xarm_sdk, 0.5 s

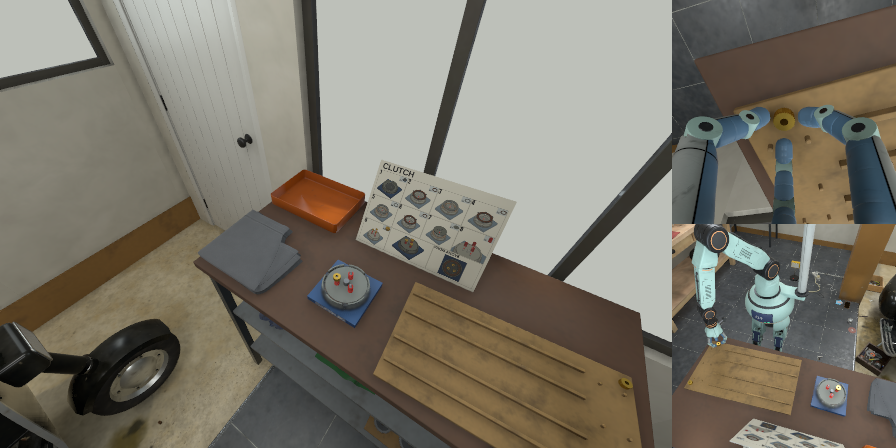R 348 -186 38, 0 0 -100, 68 73 0, 31, tips 0 -24 146, 21 12 146, -20 12 147. Base. Camera 36 256 776, 59 40 -70, 56 -83 0
arm.set_servo_cartesian([347.8, -185.5, 38.5, 179.9, 0.2, 137.0])
arm.set_gripper_position(188)
arm.move_thumb(0.0, -24.0, 146.4)
arm.move_index(20.5, 12.0, 146.5)
arm.move_middle(-20.3, 11.7, 147.1)
base.move(0.0, 0.0, 0.0)

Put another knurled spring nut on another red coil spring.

arm.set_servo_cartesian([347.8, -185.3, 24.3, 179.9, 0.3, 137.0])
arm.set_gripper_position(189)
arm.move_thumb(0.0, -23.9, 146.5)
arm.move_index(20.6, 12.1, 146.4)
arm.move_middle(-20.2, 11.7, 147.1)
base.move(-0.1, -0.1, 0.0)
